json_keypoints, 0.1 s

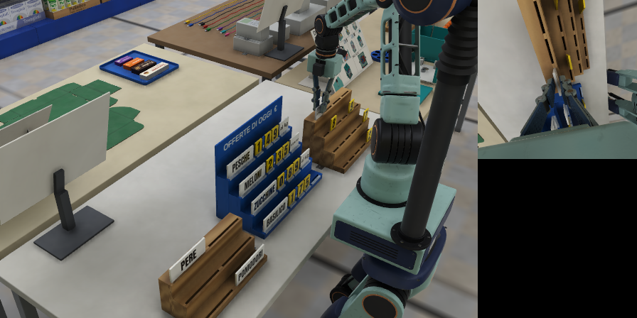R 388 -344 202, 0 0 -100, -100 1 0, 14. Base. Camera -241 1077 1049, 46 -68 -57, -83 -56 1
{"arm": {"points": [388.6, -343.6, 322.0, 405.3, -343.8, 201.9, 371.2, -343.5, 202.0]}, "base": [0.0, 0.0, 0.000]}

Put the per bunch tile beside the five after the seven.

{"arm": {"points": [388.7, -343.6, 322.2, 398.7, -343.8, 202.2, 378.0, -343.6, 202.2]}, "base": [-0.1, 0.0, 0.000]}
